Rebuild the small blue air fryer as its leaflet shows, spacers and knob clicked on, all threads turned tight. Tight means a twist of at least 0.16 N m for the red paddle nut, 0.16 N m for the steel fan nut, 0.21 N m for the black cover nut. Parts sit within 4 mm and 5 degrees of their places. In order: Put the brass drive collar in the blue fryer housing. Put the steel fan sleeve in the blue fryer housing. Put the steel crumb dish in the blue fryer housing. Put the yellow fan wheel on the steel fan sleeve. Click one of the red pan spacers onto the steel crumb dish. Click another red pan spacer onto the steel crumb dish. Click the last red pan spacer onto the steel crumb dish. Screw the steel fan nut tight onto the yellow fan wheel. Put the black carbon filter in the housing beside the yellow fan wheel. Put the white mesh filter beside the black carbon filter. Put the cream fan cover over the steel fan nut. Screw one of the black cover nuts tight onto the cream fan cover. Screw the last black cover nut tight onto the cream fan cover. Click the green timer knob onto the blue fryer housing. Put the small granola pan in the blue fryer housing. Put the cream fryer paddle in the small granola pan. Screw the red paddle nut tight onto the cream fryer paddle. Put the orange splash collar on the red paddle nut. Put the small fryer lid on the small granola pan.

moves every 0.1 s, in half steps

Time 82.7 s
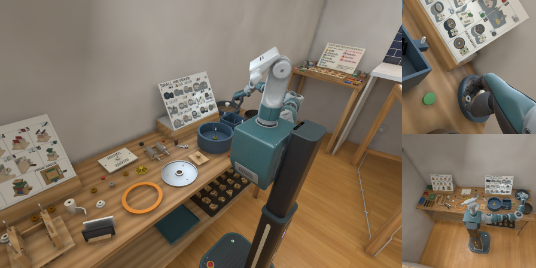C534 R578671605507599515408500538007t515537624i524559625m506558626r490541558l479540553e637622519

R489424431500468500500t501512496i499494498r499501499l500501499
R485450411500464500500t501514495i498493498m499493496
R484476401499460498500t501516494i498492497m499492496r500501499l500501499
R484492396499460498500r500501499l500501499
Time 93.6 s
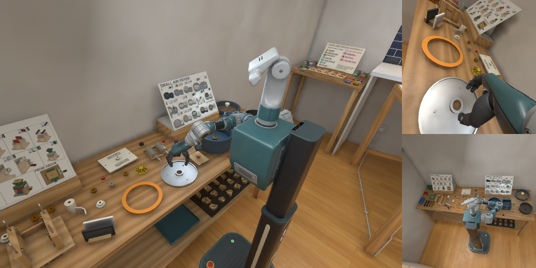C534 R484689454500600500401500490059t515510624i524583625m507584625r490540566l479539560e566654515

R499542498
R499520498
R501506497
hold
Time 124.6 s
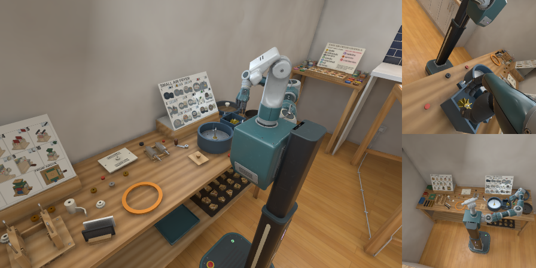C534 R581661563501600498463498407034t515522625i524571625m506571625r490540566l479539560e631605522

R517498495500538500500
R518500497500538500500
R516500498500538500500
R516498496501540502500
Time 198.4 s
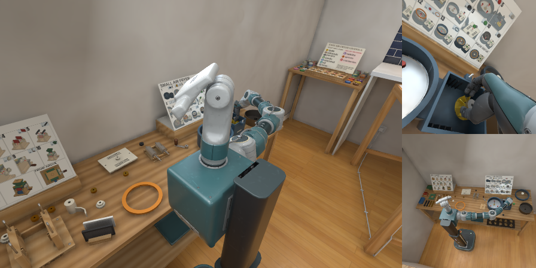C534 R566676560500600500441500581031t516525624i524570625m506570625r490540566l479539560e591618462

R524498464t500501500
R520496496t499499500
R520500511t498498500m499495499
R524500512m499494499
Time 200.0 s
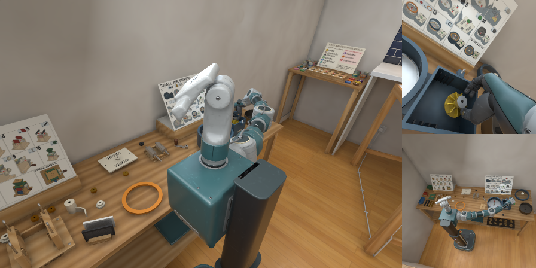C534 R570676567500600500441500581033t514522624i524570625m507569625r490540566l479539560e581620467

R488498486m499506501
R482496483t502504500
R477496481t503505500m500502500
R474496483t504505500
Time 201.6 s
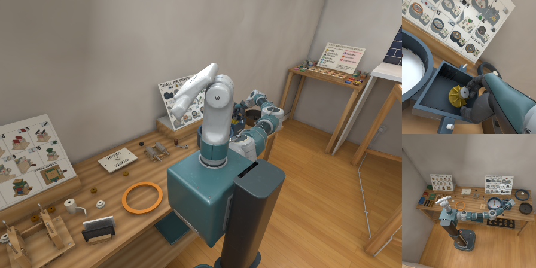C534 R575676562500600500441500581033t515524624i525576626m506566624r490540566l479539560e591618462

R469498530i498489499m500503501
R463498519i498492499m500506502
R474500500i500499500m500508502
R483498485i501503500m500505501
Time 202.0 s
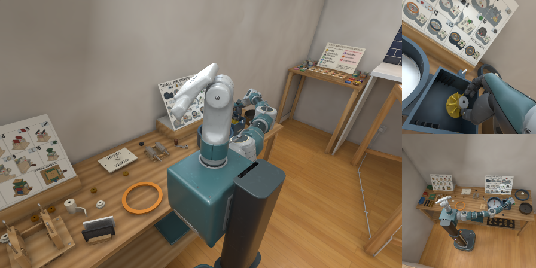C534 R570676566500600500442500581033t513521624i523567625m506570625r490540566l479539560e584620466

R479496480t502503500m500502500e518492491
R475496482t503504500m500499500e511490495
R478496483t504505500m500499500
R495496465t505507499
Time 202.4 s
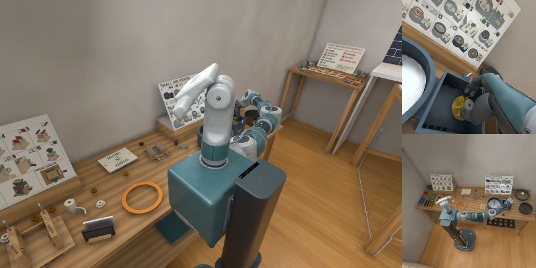C534 R566676562500600500442500581033t515522625i524570625m506569625r490540566l479539560e589618463

R513498447t503507499
R524498464t500502500
R519496494t499499500
R520498511t498498500m500494498
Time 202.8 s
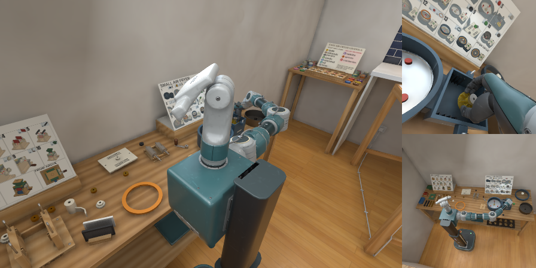C534 R568676558500600500441500581033t516525624i524570625m507575626r490540566l479539560e595616459

R525500514t499498500m499493498
R528500510m499492498
R527498508m499491498
R528498506i499498500m499491498
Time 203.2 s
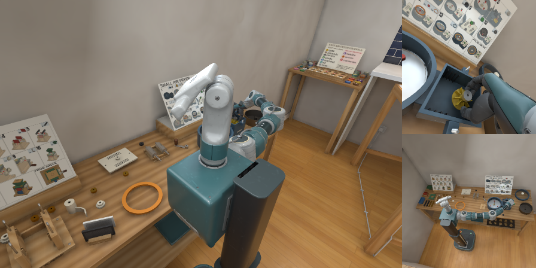C534 R572676561499600500441500581035t515524624i525576626m506571625r490540566l479539560e592617461

R525498507i498494500m499493498
R497498519i498491499
R467498531i498489499m500502501
R463498521i499492498m500506502
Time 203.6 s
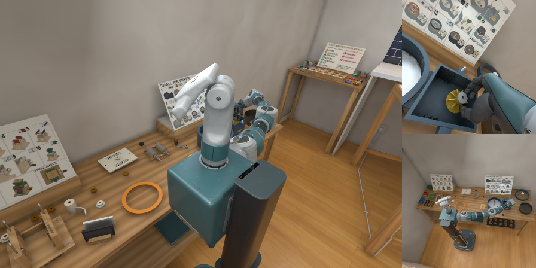C534 R571676566500600500441500581028t515524624i523568625m506564624r490540566l479539560e585619466

R474500500i500499500m500508502
R483496485i501502500m500506501
R479496480t502503500i501504501m500503501
R475496482t503504500m501500500
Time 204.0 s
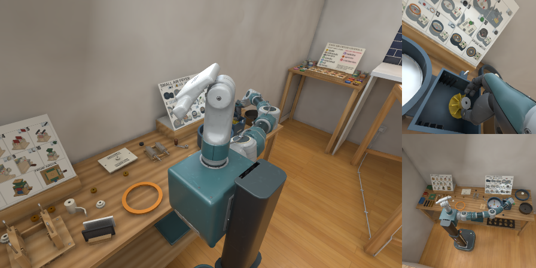C534 R568676564500600500442500581036t512519625i524569625m506572626r490540566l479539560e587619464

R477498481t504505500m500499500
R495498465t504507500
R514498449t503507499
R524496464t500502500
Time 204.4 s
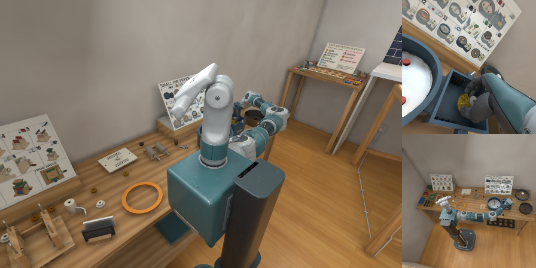C534 R567676557500600500441500581031t517526624i524570626m506573626r490540566l479539560e595617459

R521496494t499499500
R520500511m500494498
R524500512t499498500m499493498
R526498511m499492498
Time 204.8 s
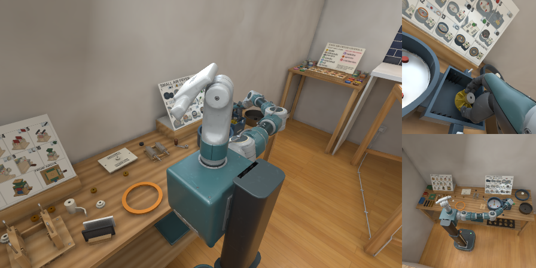C534 R570676560500600500441500581034t515524625i524571626m507576626r490540566l479539560e594617460

R528498510m499491498
R526498507m499491498
R524498505i498494499m500493498
R497498519i498491498m500498499
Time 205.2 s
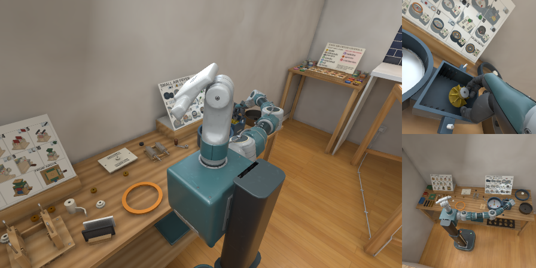C534 R575676562500600500441500581033t515524624i524577626m506566624r490540566l479539560e591618462

R469498530i498489498m501503501
R463498519i499492499m500506502
R474500500i500500501m500508502
R483498485i501503501
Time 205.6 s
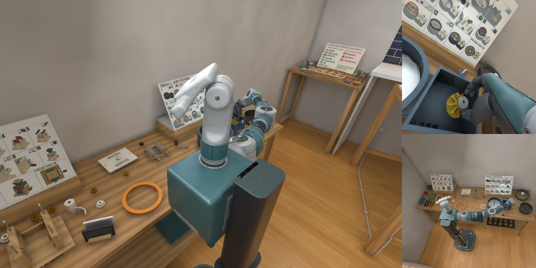C534 R570676566500600500442500581033t513521625i523568625m506570625r490540566l479539560e584620466

R479496480m500501500
R475496482t503504500
R477498481t504505499
R495498465t504507499
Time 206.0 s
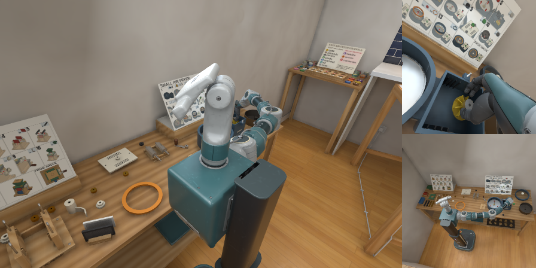C534 R566676562500600500442500581033t515522625i524570626m506569625r490540566l479539560e589619463

R514498449t503507499
R524498464t500501500
R521496494t499499500
R520498511t499498500m499495499
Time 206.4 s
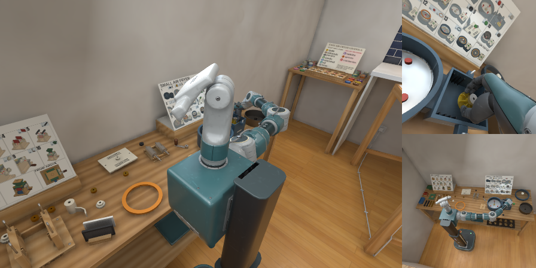C534 R568676558500600500441500581033t516525624i524570626m507575626r490540566l479539560e595617459

R524500512m499493499
R526498511m499492498
R525498509m499491498
R519498505m499490497
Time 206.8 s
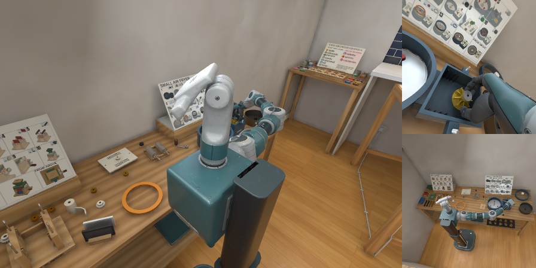C534 R572676561500600500441500581034t516524624i525575626m506571626r490540566l479539560e592618461

Ri498495499
R507498495i498493498
Ri498491498
Ri498489498m500499500
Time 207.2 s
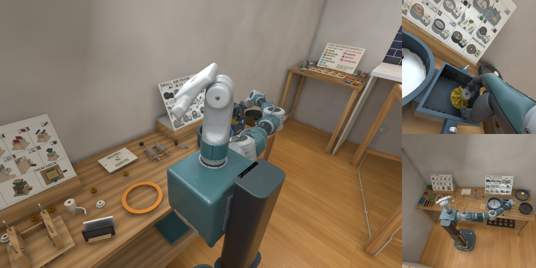C534 R573676561500600500441500581032t516524624i524576626m506566624r490540566l479539560e592618461

Ri498488498m500500501
R506496493i498487498m500501500
R516498496i498486498m500502500
R520498501i498485497m500502500
R498498516i498484497m501503501e451506528
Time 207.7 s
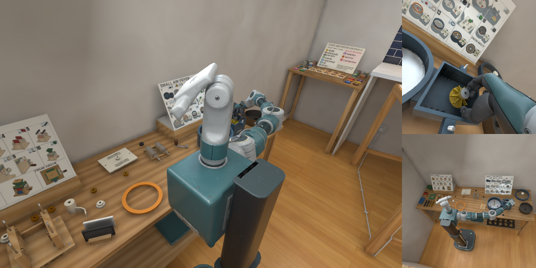C534 R574676562500600500441500581033t516524624i524575626m506568624r490540566l479539560e591618462

R468498528i498484497
R464496519i499487497m500504501
R473498498i500499500m499504501
R481498484t501502500i502508502m499503501
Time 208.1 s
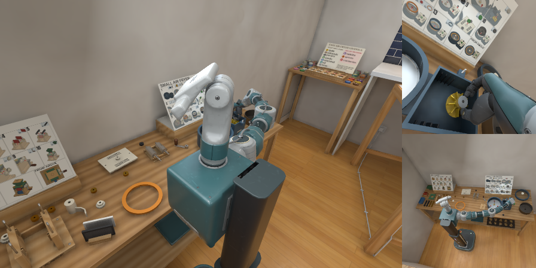C534 R570676566500600500442500581029t513521624i522559623m506570625r490540566l479539560e584619466

R479498480i502510502m500501500
R476496484t502504500i501508502
R478496483t503505500m500499500
R495496465t504507500
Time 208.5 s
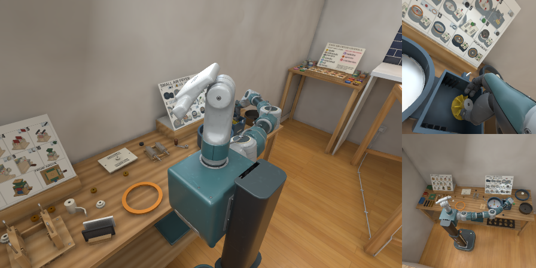C534 R566676563500600500442500581035t514520625i524570625m506570625r490540566l479539560e589618463

R511498448
R524498464t500502500
R521498494t499499500
R520498511t499498500
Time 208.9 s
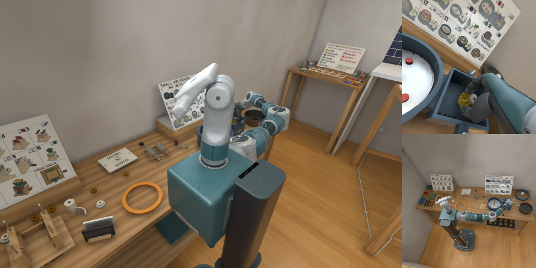C534 R568676557500600500441500581032t516526625i523570626m507575627r490540566l479539560e595616459

R524498512t499498500m499494498
R526498511m499493498
R528498510m499491498
R528498506m500491497
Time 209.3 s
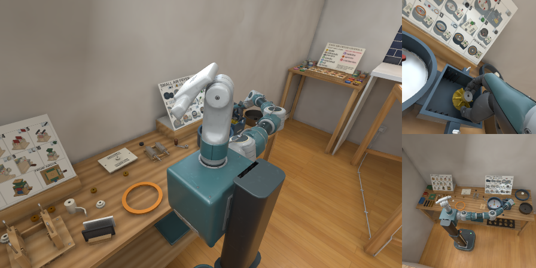C534 R572676561499600500441500581035t515524625i524575626m506572626r490540566l479539560e592617461

R524498505i499494499m500493498
R497498519i499491498m500498499
R467498531i499489498m500503501
R463498519i499492498m500506502
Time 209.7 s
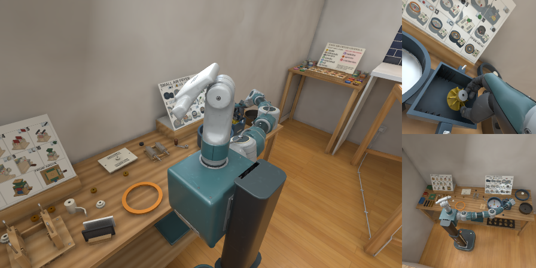C534 R572676565500600500441500581028t515524625i524569625m506564623r490540566l479539560e584619466

R474500500i500499500m500508502
R483498485i500502501m500505502
R479496480i500503501m500501500
R475496482t503504499
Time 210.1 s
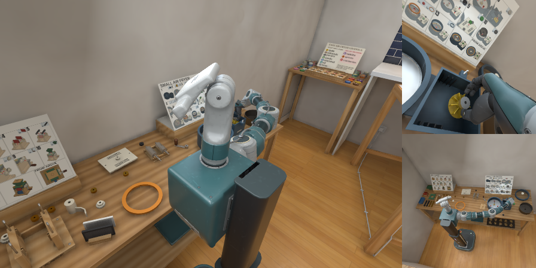C534 R568676565500600500442500581036t512520625i524569625m506572626r490540566l479539560e587619465

R477496481t504505499i500501500
R494498464t505507499
R513498447t504507499
R524498464t500502500
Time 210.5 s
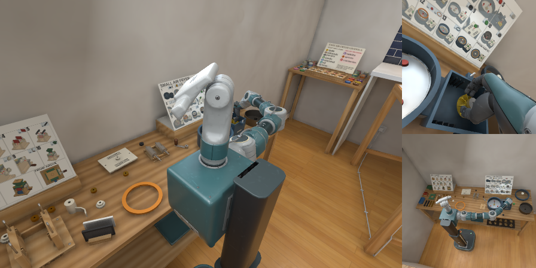C534 R566676558500600500441500581030t517525624i523570625m506570625r490540566l479539560e595617459

R522498495t499499500
R520500513m499495499
R525500514t499498500m499494499
R526498511m499493499
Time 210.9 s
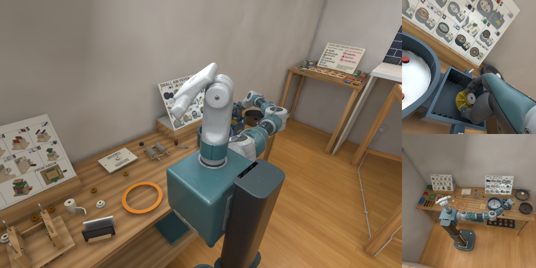C534 R570676559500600500441500581033t516524624i523570625m507575626r490540566l479539560e594617460

R527498508m499491498
R528498506m499491498
R524498505
R497498519i499491499m500498500
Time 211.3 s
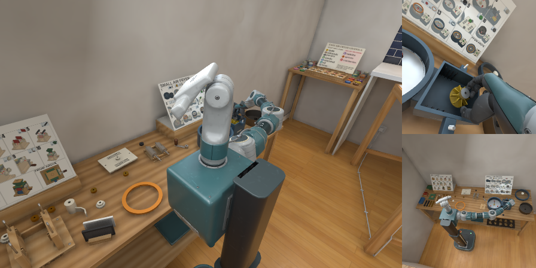C534 R574676562500600500441500581033t516524624i525577626m506566624r490540566l479539560e590618462

R469498530i499489499m500503501e423506544
R463498519i499494499m500506501e447500530
R475494502i499500500m500507501e489500505
R483496485i500502500m500505501
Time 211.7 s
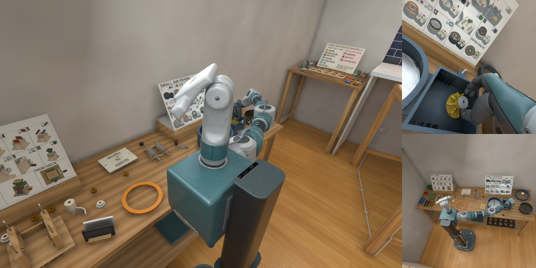C534 R570677566500600500442500581033t513521624i523568625m506569625r490540566l479539560e584618466

R479496480t502503500i500502500m500501500
R475496482t503504500
R478496483t504505500
R495496465t505507500
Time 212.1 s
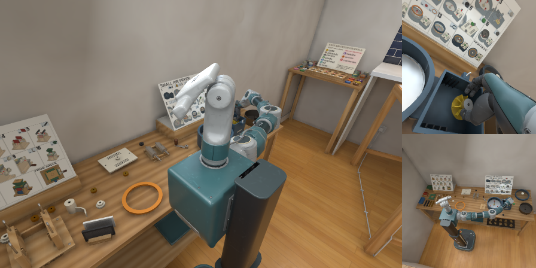C534 R566676563500600500442500581035t514519625i523570625m506569625r490540566l479539560e589618463

R511498448t503507500
R524498462t500502500
R521498494t499499500
R520500511m500495499
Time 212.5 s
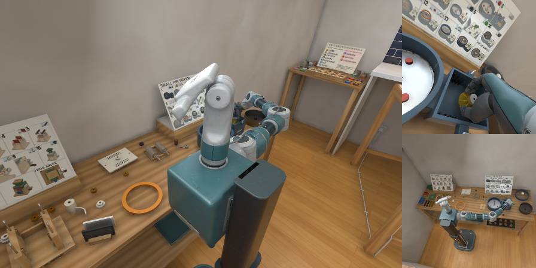C534 R568676557500600500441500581032t516525625i523570625m507575626r490540566l479539560e595616459

R525500514t499498500m499493499
R526500511m499492499
R527498508m499491498
R528498506i500498500m499491498
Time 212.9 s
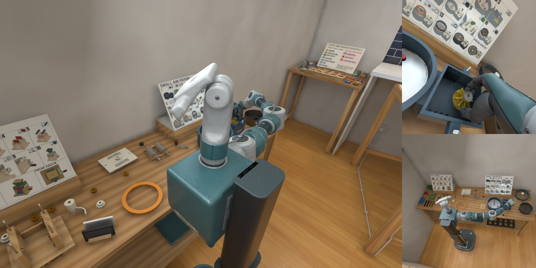C534 R572676561500600500441500581035t515524625i524575626m506572626r490540566l479539560e592617461

R524498505i499495500
R499498518i499491499m500498499
R469498530i499489499m500503501
R463498521i499492499m500506502
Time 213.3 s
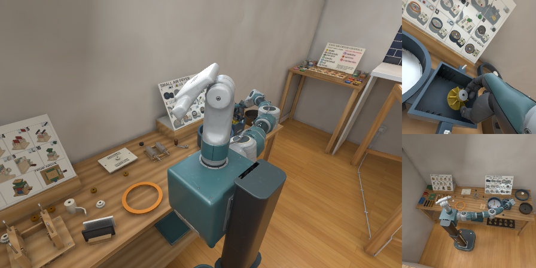C534 R572676565500600500441500581028t515524624i524569625m506564624r490540566l479539560e585619466

R472500501i500499500m500508502
R481498486i500502500m500505501
R479496480t502504499i500503500
R476496484t503505499m500500499
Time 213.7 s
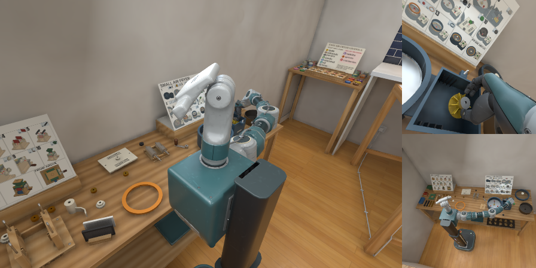C534 R568677564500600500442500581036t513520625i524569625m506571626r490540566l479539560e587618465

R479496485i500501500
R493498483t504507499m500499500
R510498483t502507499
R520498490t501505500
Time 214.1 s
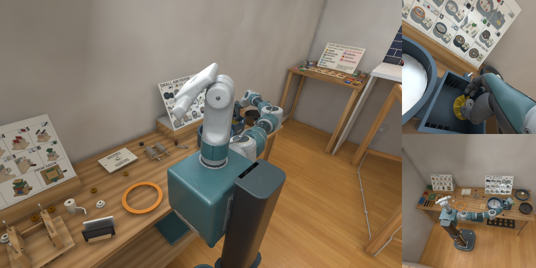C534 R567677562500600500441500581030t516525624i523570625m506570625r490540566l479539560e590618462

R519498499t499500500
R511498500t499498501
Rt498497500
hold
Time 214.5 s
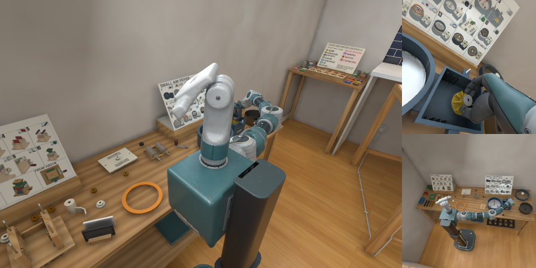C534 R569677562500600500441500581031t515524624i523570625m506570625r490540566l479539560e590618463

Rt499499500
R498494496
R498486496
R498476496
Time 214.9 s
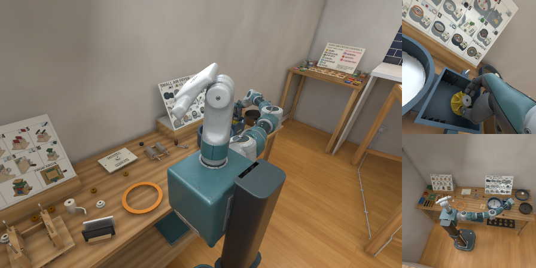C534 R569675563500600500441500581032t515523624i523570625m506570625r490540566l479539560e590618463

R500472496
R500474494
R500482494
hold
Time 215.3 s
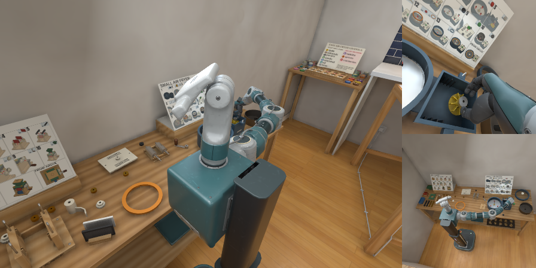C534 R569671562500600500441500581032t515523624i523570625m506570625r490540566l479539560e590617462

hold
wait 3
R498498496
hold
R498498494
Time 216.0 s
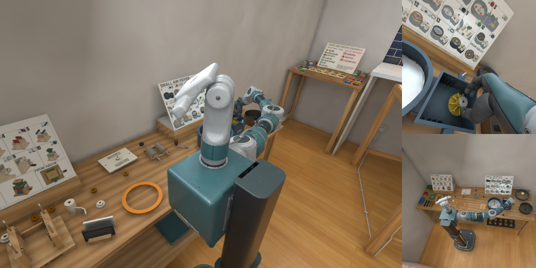C534 R569671563500600500441500581032t515523624i523570625m506570625r490540566l479539560e590617462

hold
hold
hold
R498498494 B500499500
R495498493 B500498500
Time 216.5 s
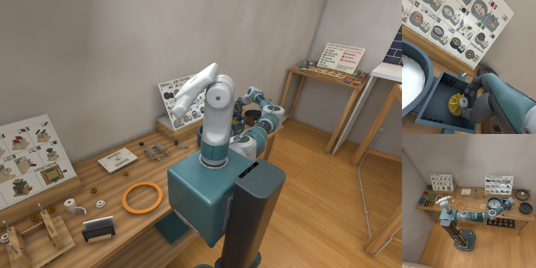C534 R569671562500600500441500581032t515523624i523570625m506570625r490540566l479539560e590617462

R494498490 B500496500
R493498488 B500495500
R490498487 B500493500
R487498484 B500492500
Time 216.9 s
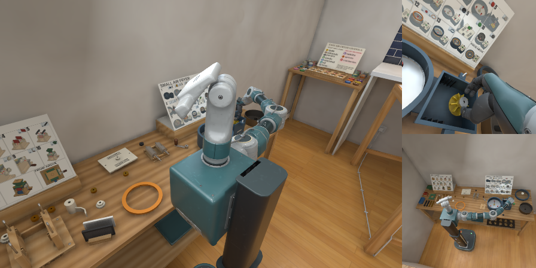C534 R569671562500600500441500581032t515523624i523570625m506570625r490540566l479539560e594616463

R486496482 B500490500
R485496480 B500489500
R483498479 B500488500
R482498477 B500487500
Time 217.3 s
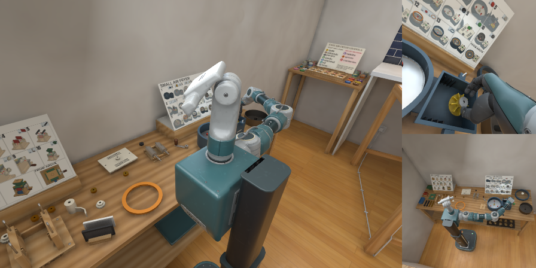C534 R569671562500600500442500581032t515523624i523570625m506570625r490540566l479539560e600616463

R479498476 B500486500
R479496474 B500485500
R477498475 B500484500
R476498473 B500484500
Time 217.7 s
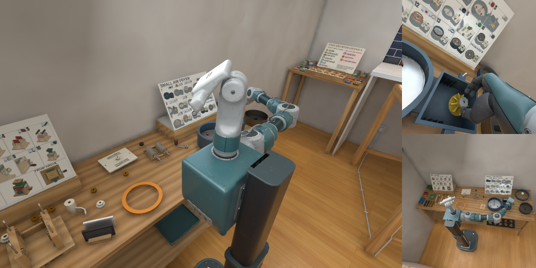C534 R569671562500600500442500581032t515523624i523570625m506570625r490540566l479539560e608615465

R476498473 B500484500
R475496471 B500483500
R475496471 B500482500
R475498471 B500483500
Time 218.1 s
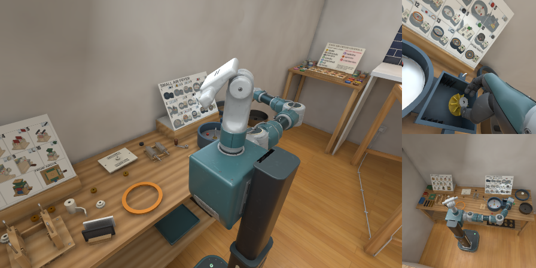C534 R569671562500600500442500581032t515523624i523570625m506570625r490540566l479539560e616614468

R476500473 B500483500
R475498471 B500483500
R476496473 B500483499
R479498474 B500484499
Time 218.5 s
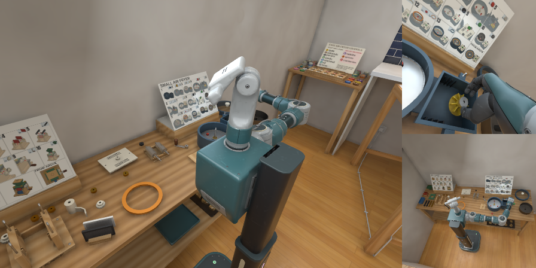C534 R569671562500600500442500581032t515523624i523570625m506570625r490540566l479539560e623613471

R479498474 B500485500
R479498474 B500486501
R480498478e506502498 B500486500
R481498480e504506498 B500487500
